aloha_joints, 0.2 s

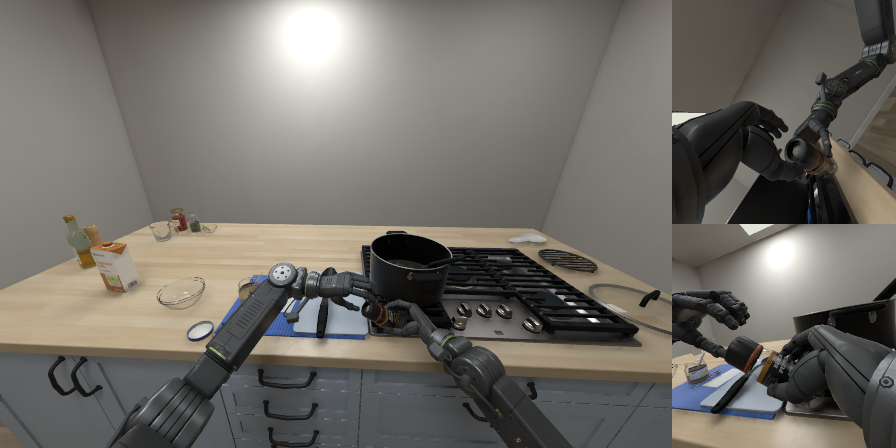R joints 23 33 -24 106 -130 25 -136, 595 -105 121, 37 83 -43, 88 -16 45, 36, tips 11 15 104, 18 63 105, 3 64 105, -11 64 102, -23 64 92. L joints 57 13 -36 65 117 -70 -86, 586 -42 172, 13 -76 -64, 29 64 -71, 47, tips 13 -11 105, 18 -71 106, 3 -70 105, -10 -71 102, -23 -72 92. Torso joints 744. Camera 148 4 544, 93 5 -36, 5 -100 0
[0.995, 0.230, -0.629, 1.133, 2.034, -1.225, -1.500, 0.58, 0.013, -0.011, 0.105, 0.018, -0.071, 0.106, 0.003, -0.070, 0.105, -0.010, -0.071, 0.102, -0.023, -0.072, 0.092, 0.397, 0.582, -0.420, 1.856, -2.276, 0.442, -2.367, 0.45, 0.011, 0.015, 0.104, 0.018, 0.063, 0.105, 0.003, 0.064, 0.105, -0.011, 0.064, 0.102, -0.023, 0.064, 0.092, 0.744]

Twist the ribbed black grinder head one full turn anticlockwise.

[1.018, 0.214, -0.712, 1.077, 2.090, -1.174, -1.563, 0.48, 0.013, -0.020, 0.104, 0.018, -0.067, 0.105, 0.003, -0.068, 0.104, -0.010, -0.067, 0.102, -0.023, -0.068, 0.092, 0.413, 0.603, -0.439, 1.846, -2.238, 0.419, -2.390, 0.25, 0.011, 0.048, 0.093, 0.017, 0.047, 0.101, 0.003, 0.056, 0.103, -0.010, 0.060, 0.101, -0.022, 0.061, 0.092, 0.743]
